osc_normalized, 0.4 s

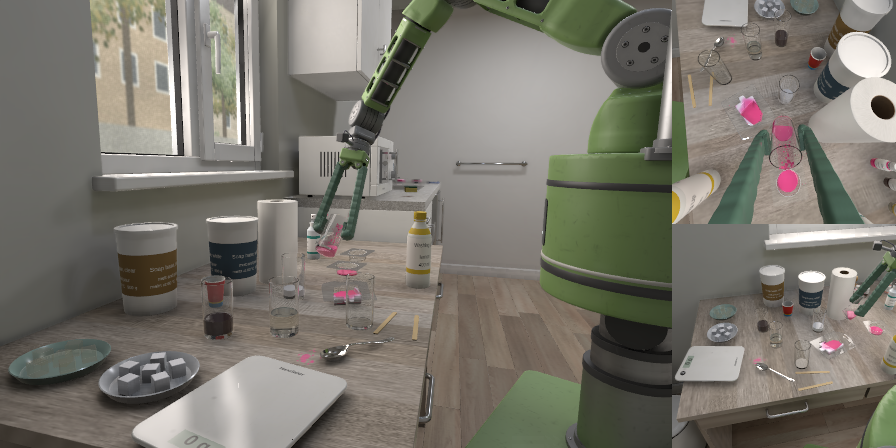R 689 121 916, 3 39 -92, 96 26 14, 57. Camera 0 940 1084, 63 -76 -14, -77 -64 1

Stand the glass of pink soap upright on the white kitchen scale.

[-0.239, 0.407, 0.205, -0.202, -0.246, 0.303, 0.31]
